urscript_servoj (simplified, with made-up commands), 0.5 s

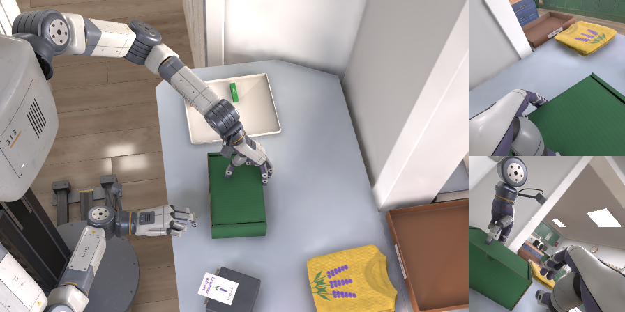R joints 41 22 -108 102 -53 -77 107, 452 43 976, 70 23 -68, 64 23 74, 24, tips 15 27 124, 24 66 125, 6 67 126, -10 40 66, -22 39 59. L joints 24 41 -39 93 36 -59 53, 560 238 941, -9 -31 -95, -96 -22 16, 92, tips 15 4 124, 23 -102 125, 6 -102 125, -10 -40 66, -22 -39 60. Torso joints 894. Base. Camera 717 -521 2443, -12 47 -87, 96 28 2
right: servoj([0.7242, 0.3908, -1.8798, 1.7757, -0.9335, -1.3373, 1.8723])
right: rq_move(191)
right: set_thumb([0.015, 0.027, 0.124])
right: set_index([0.024, 0.066, 0.125])
right: set_middle([0.006, 0.067, 0.126])
right: set_ring([-0.010, 0.040, 0.066])
right: set_little([-0.022, 0.039, 0.059])
left: servoj([0.4193, 0.7233, -0.6840, 1.6310, 0.6245, -1.0292, 0.9324])
left: rq_move(12)
left: set_thumb([0.015, 0.004, 0.124])
left: set_index([0.023, -0.102, 0.125])
left: set_middle([0.006, -0.102, 0.125])
left: set_ring([-0.010, -0.040, 0.066])
left: set_little([-0.022, -0.039, 0.060])
set_torso([0.894])
set_base([0.000, 0.000, 0.0000])

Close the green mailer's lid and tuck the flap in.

right: servoj([0.6623, 0.5237, -1.7851, 1.7801, -0.9579, -1.5729, 1.9418])
right: rq_move(190)
right: set_little([-0.021, 0.039, 0.059])
left: servoj([0.4500, 0.7600, -0.6686, 1.7075, 0.6629, -1.1043, 0.9324])
left: rq_move(10)
left: set_thumb([0.015, 0.006, 0.124])
left: set_index([0.023, -0.101, 0.125])
left: set_middle([0.006, -0.101, 0.125])
left: set_ring([-0.010, -0.040, 0.065])
left: set_little([-0.021, -0.039, 0.060])
set_base([0.000, 0.000, 0.0002])
